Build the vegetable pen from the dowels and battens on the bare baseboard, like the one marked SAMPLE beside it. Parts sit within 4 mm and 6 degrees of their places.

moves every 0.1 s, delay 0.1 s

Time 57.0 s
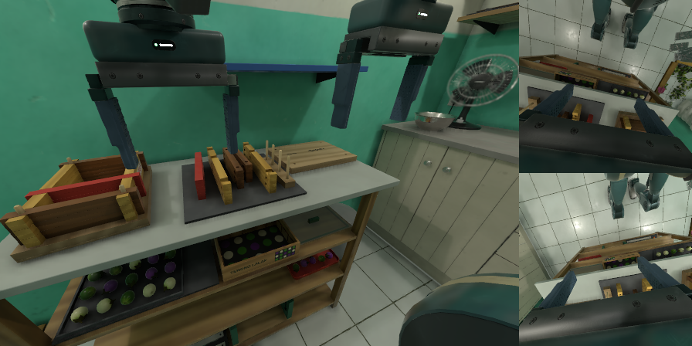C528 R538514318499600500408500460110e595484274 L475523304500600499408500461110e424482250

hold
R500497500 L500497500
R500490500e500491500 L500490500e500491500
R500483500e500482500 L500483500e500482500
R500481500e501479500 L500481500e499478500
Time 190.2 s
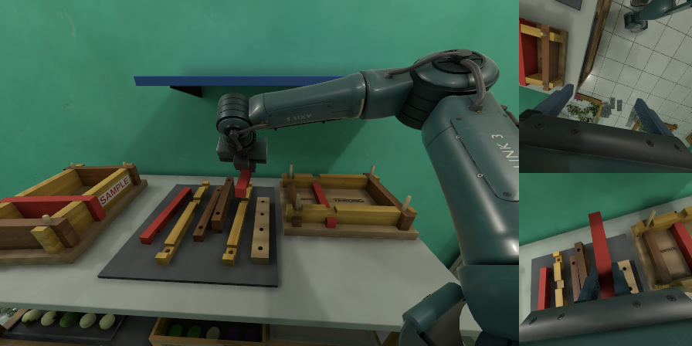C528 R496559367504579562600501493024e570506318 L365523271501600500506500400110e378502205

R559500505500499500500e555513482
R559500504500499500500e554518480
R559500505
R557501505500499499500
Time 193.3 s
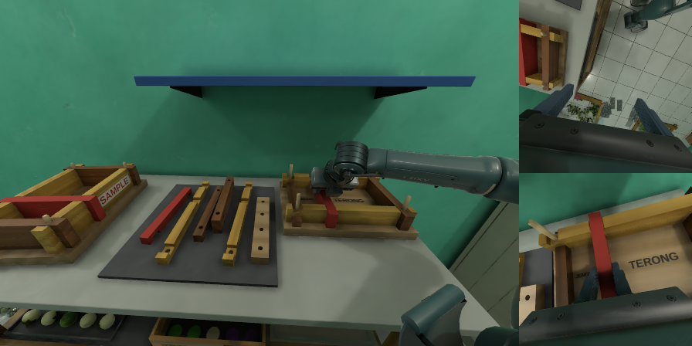C528 R547581372502579562600500496034e611534300 L365523271501600500506500400110e378502205

hold
R500498500
R500493500
R500485500
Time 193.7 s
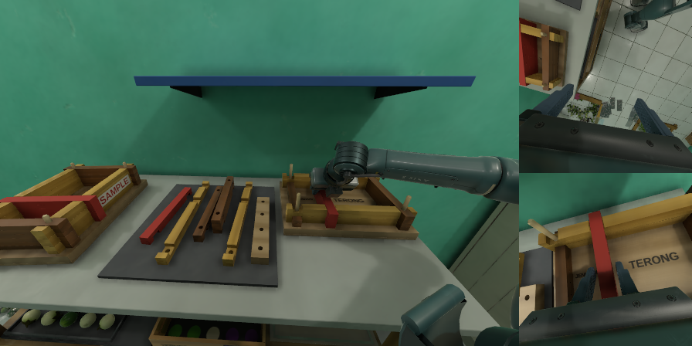C528 R547581372502579562600500496037e611534300 L365523271501600500506500400110e378502205

R498472500
R494462500
R484462500499500500500
R472469500
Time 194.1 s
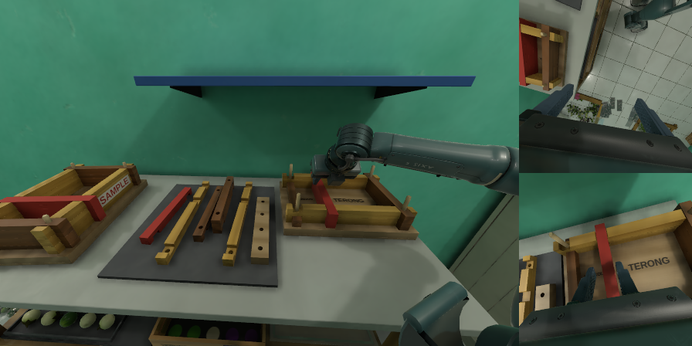C528 R545568372502579562600500496037e608530302 L365523271501600500506500400110e378502205

R457481501498499500500
R445491501498499500500
R439498501498500500500
R438500501497500500500
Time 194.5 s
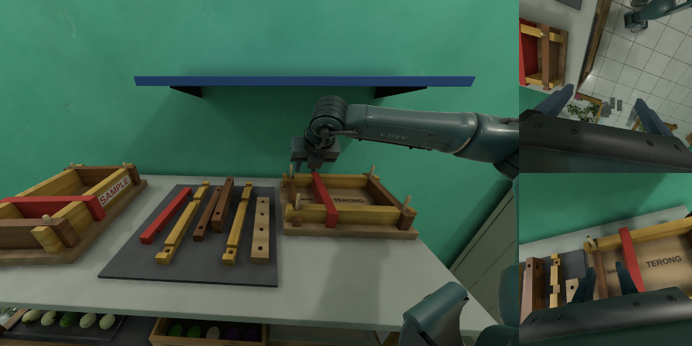C528 R525560372502580559600500497037e591518314 L365523271501600500506500400110e378502205

R438500501497499500500e445481522
R438500501498499500500e444485518
R438500500498499501500e442490515
R438501500498499501500e442494511
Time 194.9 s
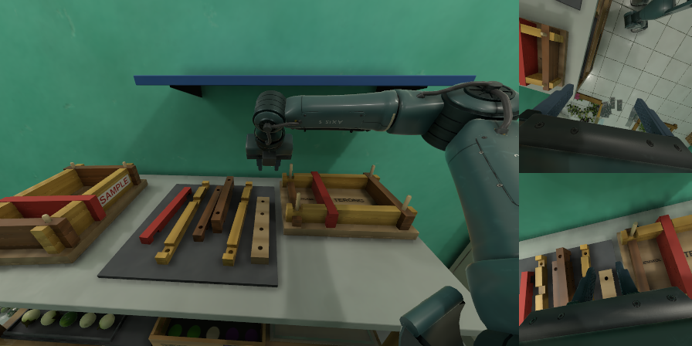C528 R494561372501583555600500498037e566512323 L365523271501600500506500400110e378502205

R443506501498499501500e445499508
R450514501498499500500
R464524501
R477531501
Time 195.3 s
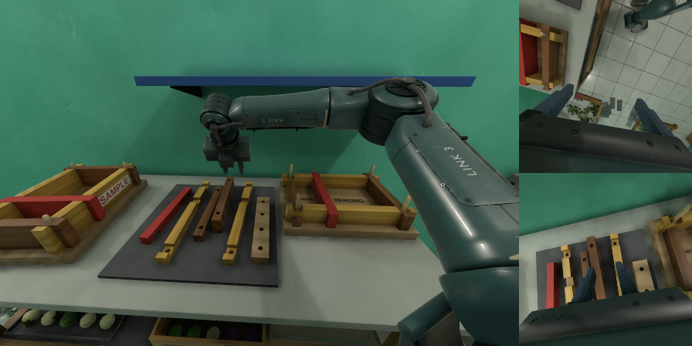C528 R473565372501585553600500498037e545514325 L365523271501600500506500400110e378502205

R490527501500500501500
R497518500
R500509500
hold
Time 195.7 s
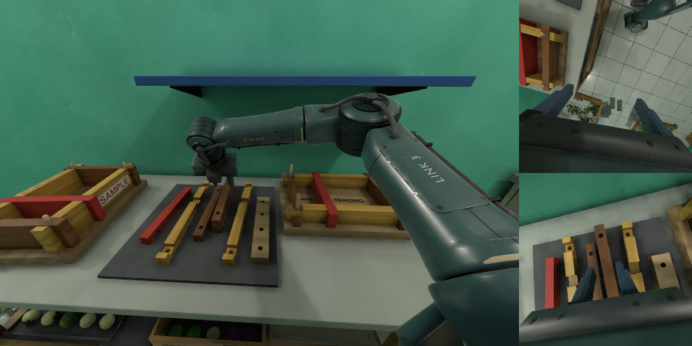C528 R469575372500585553600500498037e542518327 L365523271501600500506500400110e378502205

hold
hold
R500505500
R500511500
R500518500
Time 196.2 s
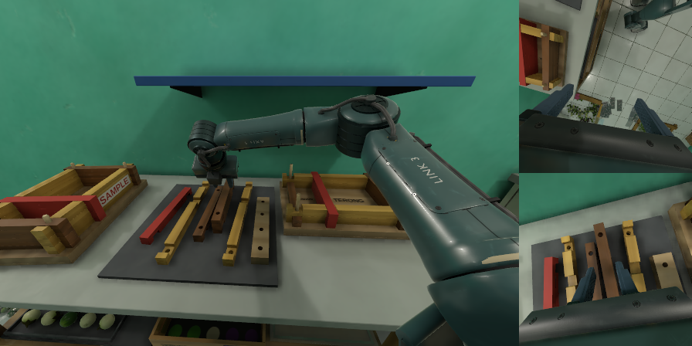C528 R469577373500585553600501499037e542519327 L365523271501600500506500400110e378502205

R500522499
R500520499
R500514500500500500464
R500506501
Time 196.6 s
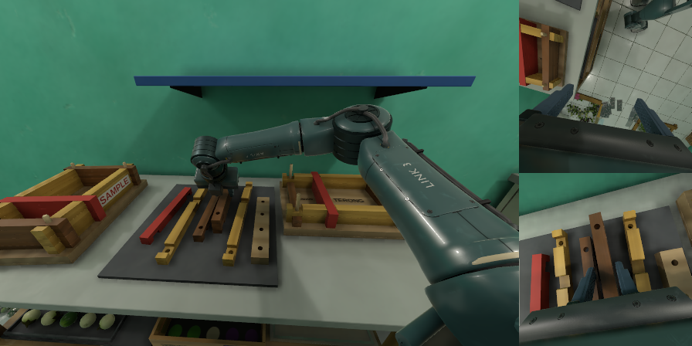C528 R469586372500585553600501499037e541523328 L365523271501600500506500400110e378502205

R500502500
hold
hold
hold
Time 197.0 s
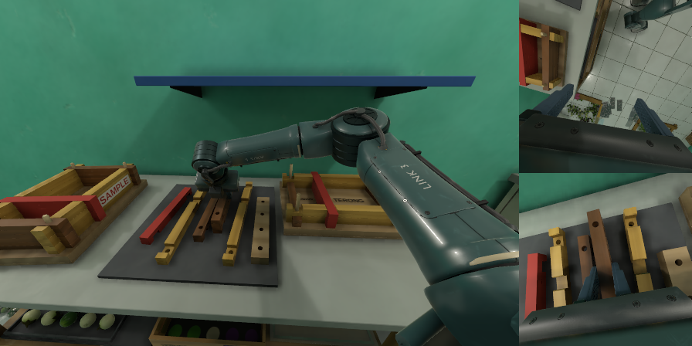C528 R469586372500585553600501499024e541523328 L365523271501600500506500400110e378502205

R500499500
R500494500
R500485500
R500471500
R501459500
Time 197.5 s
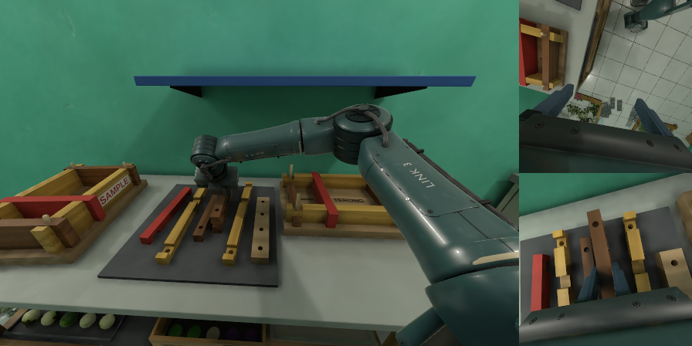C528 R469580372500585553600501499024e542520327 L365523271501600500506500400110e378502205

R505450499e506476491
R511447497
R523455494
R536469492
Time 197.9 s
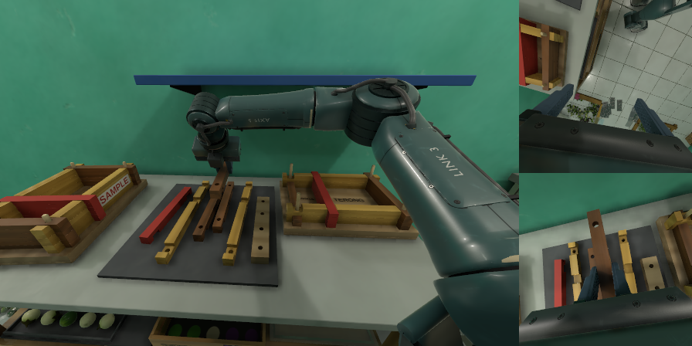C528 R475558371500585553600501499024e548510324 L365523271501600500506500400110e379502205

R548483490500501500500
R553493488
R548499488500501499500
R538501491
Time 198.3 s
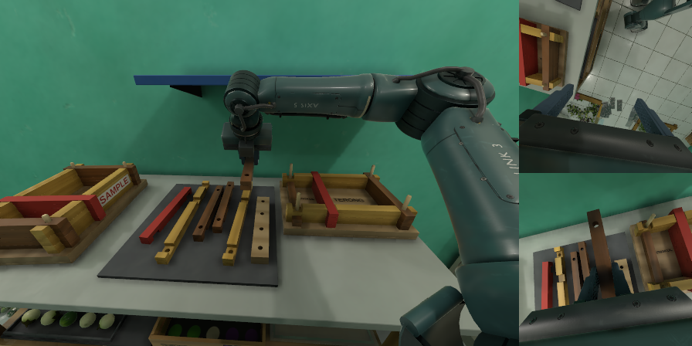C528 R496553366501585553600501498024e569509320 L365523271501600500506500400110e378502205

R524505495499501499500
R512507498
R504506499500501500500
hold
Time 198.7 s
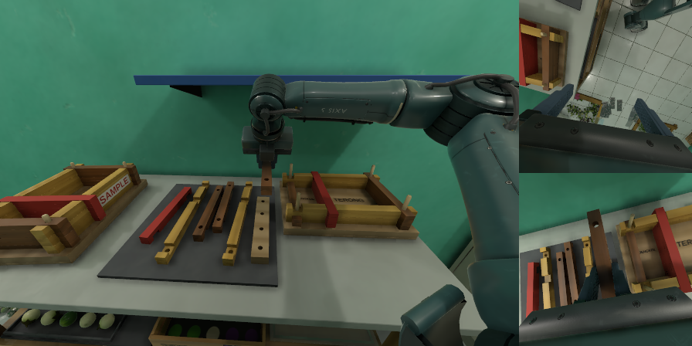C528 R503556365502585553600500497024e575511319 L365523271501600500506500400110e378502205

R500500500
hold
hold
R504501502
R510503504e508500497
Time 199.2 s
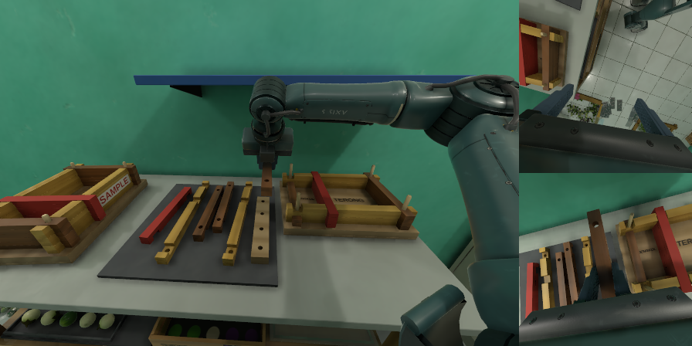C528 R503556365502585553600500496024e576511319 L365523271501600500506500400110e379502205

R519506508
R526507511
R533510514
R536511515
